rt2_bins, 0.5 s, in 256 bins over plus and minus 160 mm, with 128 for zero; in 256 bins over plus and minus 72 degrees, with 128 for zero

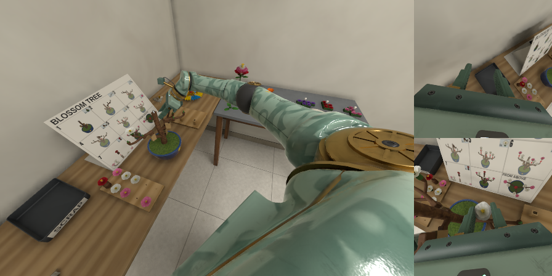R 695 -225 170, 34 61 -71, 87 -49 0, 33. L 614 429 341, 71 -19 -67, -26 -97 0, 50. Base. Head -40 48. Camera 142 -51 592, 51 -43 -75, -64 -77 0

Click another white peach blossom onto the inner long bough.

0 128 128 138 128 128 128 156 128 128 128 128 128 128 139 128 128 128 128 128
